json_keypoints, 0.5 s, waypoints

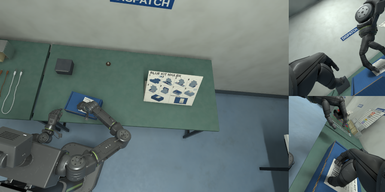R 432 -24 887, 0 0 -100, 16 99 0, 39, tips 13 13 104, 18 65 105, 4 65 105, -11 66 102, -23 68 92. L 365 96 952, 82 -2 -57, -57 -4 -82, 12, tips 13 -22 104, 13 -57 105, 6 -37 62, -8 -34 55, -18 -33 50. Base. Camera 139 -413 2227, 38 -1 -93, 26 -96 12
{"right": {"points": [431.6, -24.1, 1007.4, 427.2, -52.9, 887.3, 436.5, 5.8, 887.5], "thumb": [13.0, 13.2, 104.4], "index": [17.9, 65.2, 105.4], "middle": [4.0, 65.3, 104.8], "ring": [-10.7, 66.1, 102.2], "little": [-22.6, 68.0, 92.0]}, "left": {"points": [266.2, 99.2, 1020.5, 355.3, 95.7, 938.7, 373.9, 97.1, 965.2], "thumb": [13.2, -21.6, 103.9], "index": [12.6, -56.6, 105.1], "middle": [5.5, -36.5, 61.9], "ring": [-8.0, -33.9, 55.0], "little": [-17.7, -33.1, 50.2]}, "base": [0.0, 0.0, 0.000]}

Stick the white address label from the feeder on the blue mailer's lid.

{"right": {"points": [471.6, -25.6, 1008.7, 467.1, -54.7, 888.7, 476.4, 3.8, 888.8], "thumb": [12.2, 13.3, 104.9], "index": [17.9, 66.1, 105.4], "middle": [3.0, 65.5, 104.8], "ring": [-10.7, 65.9, 102.1]}, "left": {"points": [265.5, 99.6, 1020.8, 354.7, 96.0, 938.9, 373.3, 97.4, 965.6], "thumb": [12.9, -20.9, 103.9], "index": [12.5, -56.4, 105.0], "middle": [5.4, -36.5, 61.3], "little": [-17.3, -33.0, 49.6]}, "base": [0.1, 0.2, 0.000]}
